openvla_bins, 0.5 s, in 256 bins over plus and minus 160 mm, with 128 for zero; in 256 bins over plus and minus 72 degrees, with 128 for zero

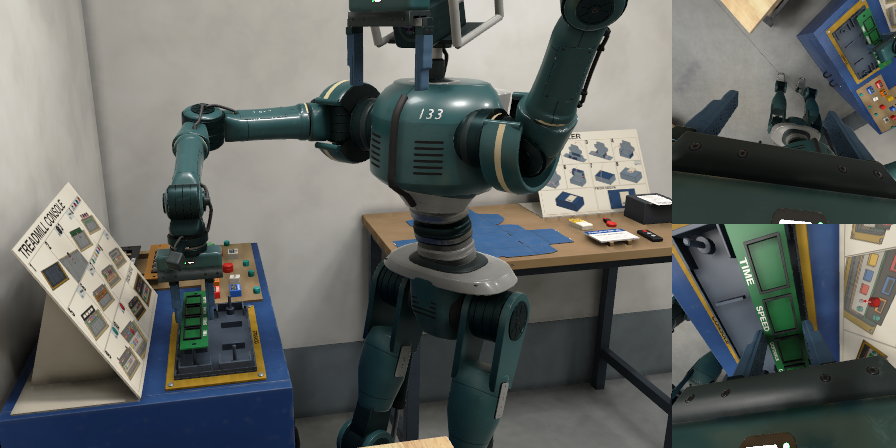R -255 161 1205, 2 95 30, -98 7 -17, 45. L 74 -207 955, 2 96 30, -72 -19 67, 110. Base. Camera 1472, -2 -96 -30

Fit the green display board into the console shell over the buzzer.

127 139 131 128 128 128 97 128 128 128 128 128 128 255 128 128 128
